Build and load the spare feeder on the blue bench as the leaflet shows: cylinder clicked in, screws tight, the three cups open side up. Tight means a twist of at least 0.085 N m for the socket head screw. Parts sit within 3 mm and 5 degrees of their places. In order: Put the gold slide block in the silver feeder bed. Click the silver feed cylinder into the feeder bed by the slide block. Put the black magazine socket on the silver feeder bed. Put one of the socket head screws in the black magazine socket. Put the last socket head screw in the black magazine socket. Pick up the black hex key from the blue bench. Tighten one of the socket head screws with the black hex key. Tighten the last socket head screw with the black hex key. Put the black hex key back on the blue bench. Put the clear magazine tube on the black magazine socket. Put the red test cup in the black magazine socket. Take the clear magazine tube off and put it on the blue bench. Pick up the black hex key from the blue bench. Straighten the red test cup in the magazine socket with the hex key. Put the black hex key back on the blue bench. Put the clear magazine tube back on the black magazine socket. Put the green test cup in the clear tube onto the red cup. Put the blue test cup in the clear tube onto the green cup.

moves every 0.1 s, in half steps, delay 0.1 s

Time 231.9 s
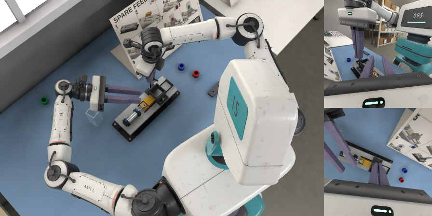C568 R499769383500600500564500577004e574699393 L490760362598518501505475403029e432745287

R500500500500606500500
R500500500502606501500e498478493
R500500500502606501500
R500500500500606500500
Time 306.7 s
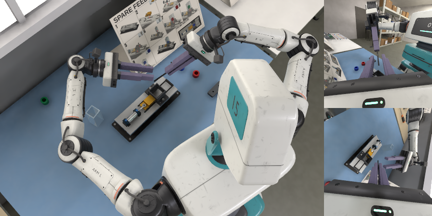C568 R514749382431569479428432513004e632727395 L504750381598518500505475403029e442741306

L535512498
L520508499
L506502500
hold
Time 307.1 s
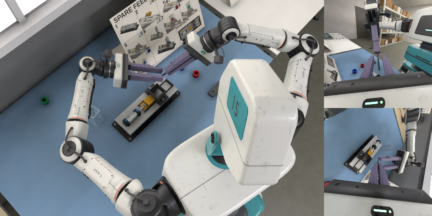C568 R514749382431570479428432513004e632726395 L510752381598518501505475403029e442743305

hold
L500500500500500500470
hold
hold
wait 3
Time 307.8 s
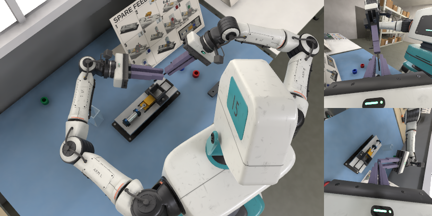C568 R514749382431570479428432513004e631726395 L510752381598518501505475403005e442743305

hold
hold
R500500500500500500526
hold
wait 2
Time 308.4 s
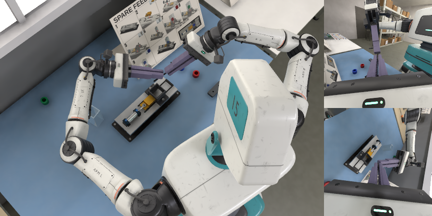C568 R514749382431569479428432513027e631727395 L510752381598518501505475403005e442743305

hold
hold
R506494502
R515486506
R527476508 L492506497499498502500
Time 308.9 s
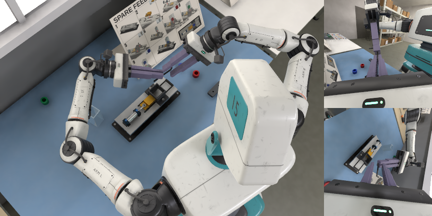C568 R515748382431569479428432513030e633726395 L510752381598518501505475403005e442743305

R534466511 L478520496498494506500
R534468511 L469530497497486509500e473494464
R529482513 L468530499494476515500e462488454
R520492510 L470528502490472520500
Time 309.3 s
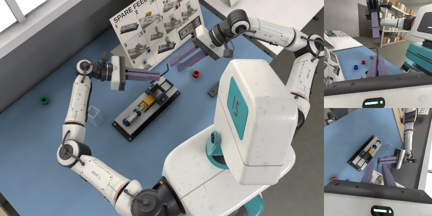C568 R522742384431569479428432513030e638724392 L505757380597523508514473405005e436742298

R509498503 L469528503490472522500
L467528503492472523500
L466528500492470523500
L466526500490470520500
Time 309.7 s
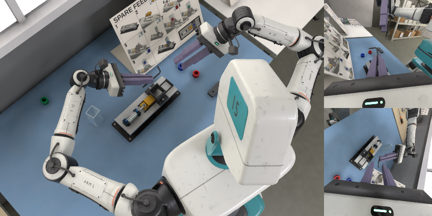C568 R524742385431569479428432513030e639724392 L498763381588540527540471413005e429737287

L465526502490472520500
L465528502492472523500
L466528500492470523500
L464526499490470520500
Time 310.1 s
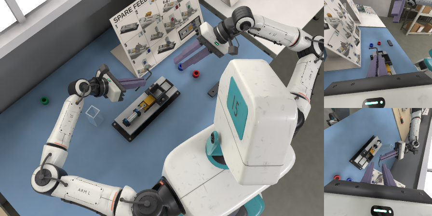C568 R524742385431569479428432513030e639724392 L491769381572556542563474427005e426731278

L462526499490472520500
L462528499490472522500
L465526498490472522500
L463526497490470522500
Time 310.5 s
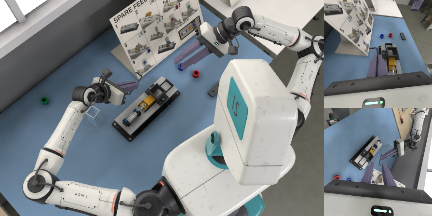C568 R524742385431569479428432513030e639724392 L482775381551569551581481444005e424724275

L461526496490470522500
L463526497490472520500
L463526497490472520500
L467534498493474519500
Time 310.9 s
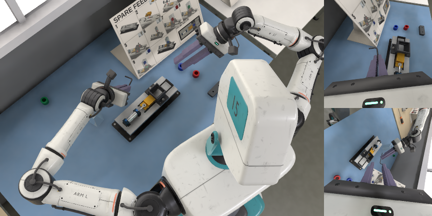C568 R524742385431570479428432513030e639724392 L474781380528579554593492465005e424719276

L478552502494480515500
L488562508497488509500e507516526
L497562509e507520522
L500550506e505518515
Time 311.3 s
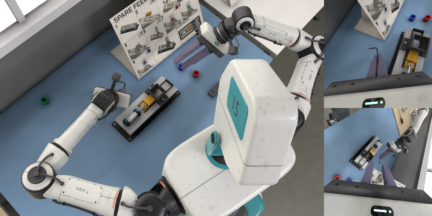C568 R524741385431569479428432513030e639723392 L470793381513583554597500477005e425722281

L501536503e504520508
L501520503e501512503
L500508500
hold
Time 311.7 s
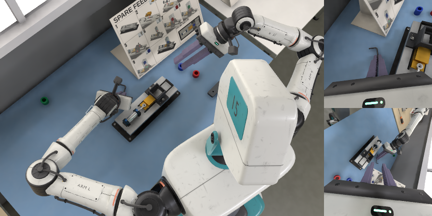C568 R524742385431570479427432513030e639724392 L470800382513583554597500477005e426724282

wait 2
L500500500500500500540
L500500500500500500540
L500500500500500500540
L500500500500500500540
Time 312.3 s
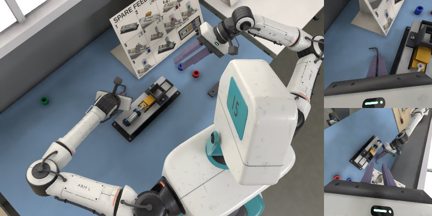C568 R524742385431569479428432513030e639724392 L470800382513583554597500477017e426724282

L500500500500500500540
L499500502500500500528
hold
hold
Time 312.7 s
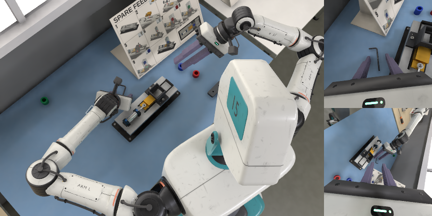C568 R524742385431569479428432513030e639724392 L470800382513583554597500477066e426724282

hold
hold
L498488499
L499462497
L491440484500502500500
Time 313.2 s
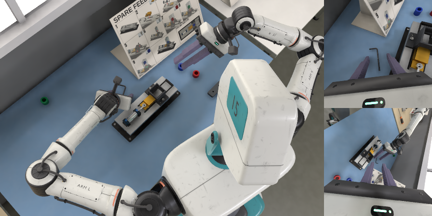C568 R524742385431570479428432513030e639724392 L470796381513583554597500477066e425723281

L474428467503506499500
R500500500 L458426452503512499500
L450430445503516497500
L447434442505518498500
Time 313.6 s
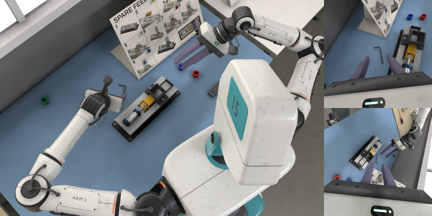C568 R524742385431569479428432513030e639724392 L461780372518582555595500470066e422717265

L445436441505520498500
L444438439503520497500
L442438438505520498500
L449458447505520498500
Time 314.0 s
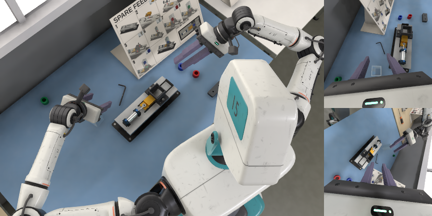C568 R524742385431569479428432513030e639724392 L449765358527579555590500456066e423716246

L463492461505518498500
L479514477503514497500
L491514490
L499508497
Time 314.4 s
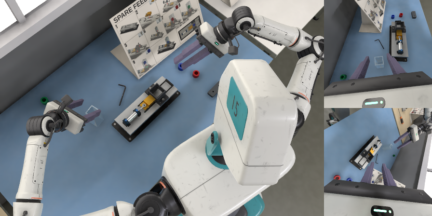C568 R524742385431569479428432513030e639724392 L444765352534576554585500447066e425718240

hold
hold
hold
L502518505
L507536511e500500513
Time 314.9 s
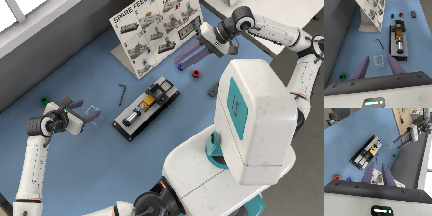C568 R524742385431569479428432513030e639724392 L444766352534577554585500447066e424718241

L507544511e498500512
L505542508
L505542504
L501540503
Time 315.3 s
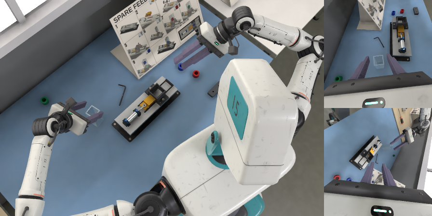C568 R524742385431569479428432513030e639723392 L446776354534577554585499447066e424719243

L500538500
L500534500
L500524500
L500512500
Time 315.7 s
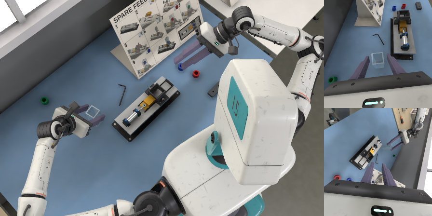C568 R524742385431570479428432513030e639723392 L446784354534577554585500447066e424721244

hold
hold
L498500499
hold
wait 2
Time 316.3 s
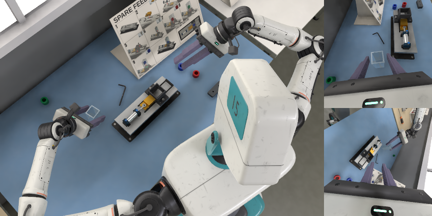C568 R524742385431569479428432513030e639723392 L446785354534577554585500447066e424721244

L500500500500502500460
L500500500500502500460
L500500500500500500460
L500500500500500500460
L500500500500500500460
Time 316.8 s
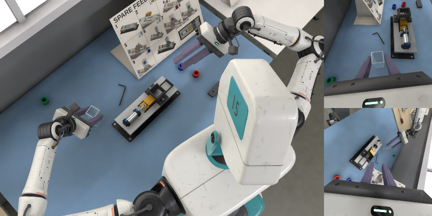C568 R524742385431569479428432513030e639723392 L446785354535577554584500446040e424721244

hold
L500490500
L500472500
L499450497
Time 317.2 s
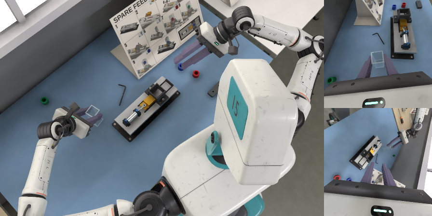C568 R524742385431570479428432513030e639723392 L445782354534577554584500447040e424721243

L498432495
L498430495
L500442496
L499462497
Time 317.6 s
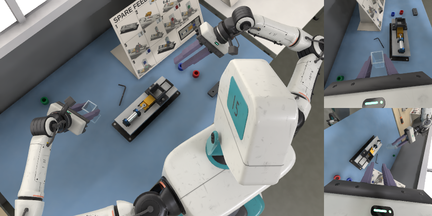C568 R524742385431569479428432513030e639723392 L445768353534577554585500447040e424718242

L498484499
hold
hold
hold
L524496509500502500500
